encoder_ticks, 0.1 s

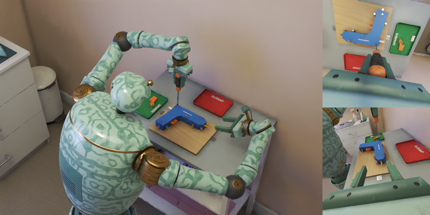R joints 84 45 -53 80 -80 105 -105, 568 -163 118, -25 88 -41, 96 27 -1, 56. L joints 132 25 -90 91 -111 124 36, 535 96 198, -1 0 -100, -20 98 0, 29. Torso joints 151. Base. Camera -445 -1040 1514, 43 56 -70, 79 -61 0
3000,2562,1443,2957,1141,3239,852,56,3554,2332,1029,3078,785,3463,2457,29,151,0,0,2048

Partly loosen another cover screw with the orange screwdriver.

3001,2561,1443,2955,1141,3240,852,56,3530,2338,1057,3090,745,3490,2799,0,151,0,0,2048
